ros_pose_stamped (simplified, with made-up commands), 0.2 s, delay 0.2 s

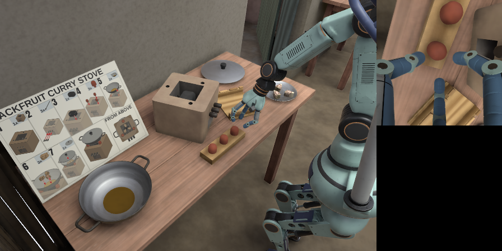R 373 68 99, 30 25 -92, 91 -36 20, 47, tips 0 -32 147, 27 16 147, -27 16 147. Base. Camera 117 963 899, 37 -64 -68, -87 -50 0
pose: {position: {x: 0.3733, y: 0.0679, z: 0.0985}, orientation: {x: -0.799, y: -0.566, z: -0.202, w: 0.016}}
gripper: {position: 0.0469}
thumb: {thumb_x: 0.0000, thumb_y: -0.0318, thumb_z: 0.1467}
index: {index_x: 0.0269, index_y: 0.0156, index_z: 0.1468}
middle: {middle_x: -0.0270, middle_y: 0.0161, middle_z: 0.1468}
base: {forward: 0.0000, left: 0.0000, turn_left: 0.000}

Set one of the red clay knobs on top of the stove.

pose: {position: {x: 0.3773, y: 0.0749, z: 0.0788}, orientation: {x: -0.799, y: -0.567, z: -0.201, w: 0.016}}
gripper: {position: 0.0476}
thumb: {thumb_x: 0.0000, thumb_y: -0.0320, thumb_z: 0.1471}
index: {index_x: 0.0272, index_y: 0.0157, index_z: 0.1469}
middle: {middle_x: -0.0276, middle_y: 0.0163, middle_z: 0.1473}
base: {forward: 0.0002, left: -0.0001, turn_left: 0.000}
